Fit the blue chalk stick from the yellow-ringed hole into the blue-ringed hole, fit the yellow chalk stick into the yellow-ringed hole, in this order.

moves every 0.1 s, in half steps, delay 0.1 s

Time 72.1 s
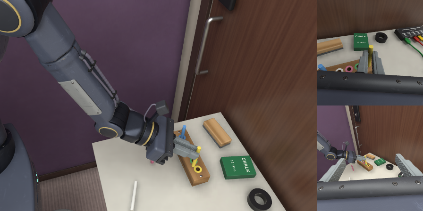C547 R515587259538515591593499462110e437529230 L536646341590543492492498400008e453550339

L509512500501500498500
L502504501
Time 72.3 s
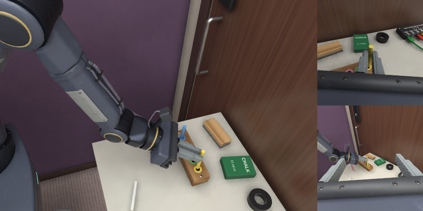C547 R515587259538515592593499462110e437529230 L538648340590542493492500400008e454551338

L497500501
L497500501500500500500
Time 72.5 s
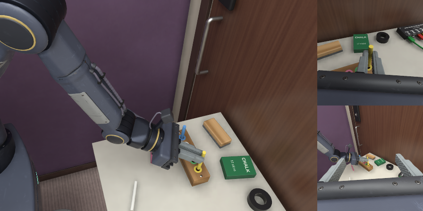C547 R515587260538515592593499462110e437529230 L538649340590542493492500400008e455552338

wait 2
L498500503
L498502503
